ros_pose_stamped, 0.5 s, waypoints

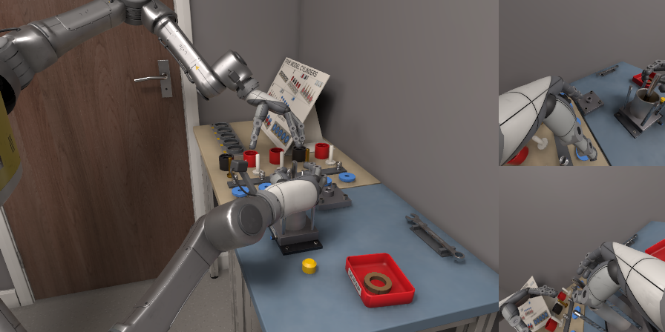R 698 -79 166, 29 95 -10, 96 -29 2, 34, tips 14 25 134, 25 75 135, 7 76 135, -11 45 69. L 717 117 153, -7 -42 -91, -99 17 0, 104, tips 9 10 133, 25 -107 136, 7 -113 135, -12 -113 132. Base. Camera 444 -740 500, 21 89 -42, 97 -24 -2
right_pose: {position: {x: 0.6980, y: -0.0790, z: 0.1658}, orientation: {x: -0.589, y: -0.448, z: -0.545, w: 0.394}}
right_gripper: {position: 0.0337}
right_thumb: {thumb_x: 0.0144, thumb_y: 0.0254, thumb_z: 0.1341}
right_index: {index_x: 0.0251, index_y: 0.0751, index_z: 0.1351}
right_middle: {middle_x: 0.0072, middle_y: 0.0755, middle_z: 0.1350}
right_ring: {ring_x: -0.0112, ring_y: 0.0445, ring_z: 0.0692}
left_pose: {position: {x: 0.7172, y: 0.1169, z: 0.1527}, orientation: {x: 0.629, y: -0.747, z: 0.140, w: 0.164}}
left_gripper: {position: 0.1037}
left_thumb: {thumb_x: 0.0088, thumb_y: 0.0101, thumb_z: 0.1329}
left_index: {index_x: 0.0246, index_y: -0.1075, index_z: 0.1363}
left_middle: {middle_x: 0.0067, middle_y: -0.1126, middle_z: 0.1353}
left_ring: {ring_x: -0.0116, ring_y: -0.1130, ring_z: 0.1315}
base: {forward: 0.0000, left: 0.0000, turn_left: 0.000}

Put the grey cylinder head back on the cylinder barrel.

right_pose: {position: {x: 0.6524, y: -0.1650, z: 0.1775}, orientation: {x: -0.743, y: -0.513, z: -0.353, w: 0.245}}
right_gripper: {position: 0.0333}
right_thumb: {thumb_x: 0.0147, thumb_y: 0.0259, thumb_z: 0.1341}
right_index: {index_x: 0.0251, index_y: 0.0752, index_z: 0.1350}
right_middle: {middle_x: 0.0071, middle_y: 0.0757, middle_z: 0.1350}
right_ring: {ring_x: -0.0103, ring_y: 0.0432, ring_z: 0.0711}
left_pose: {position: {x: 0.8377, y: 0.0359, z: 0.0617}, orientation: {x: 0.711, y: -0.703, z: 0.001, w: 0.001}}
left_thumb: {thumb_x: 0.0086, thumb_y: 0.0094, thumb_z: 0.1329}
left_index: {index_x: 0.0250, index_y: -0.1121, index_z: 0.1346}
left_middle: {middle_x: 0.0069, middle_y: -0.1130, middle_z: 0.1352}
left_ring: {ring_x: -0.0116, ring_y: -0.1122, ring_z: 0.1318}
base: {forward: 0.0002, left: 0.0000, turn_left: 0.000}
